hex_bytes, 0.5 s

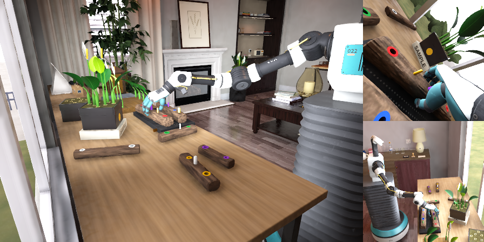R -155 330 1110, -31 94 13, -79 -18 -58, 51, tips 14 14 124, 21 79 125, 4 80 125, -12 77 122, -27 75 109. Base. Camera 383, -1 32 95, 100 2 0

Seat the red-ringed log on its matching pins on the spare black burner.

7B683370A8008008004968077498087FF88B8038028758028008918017FF8B6801800800800
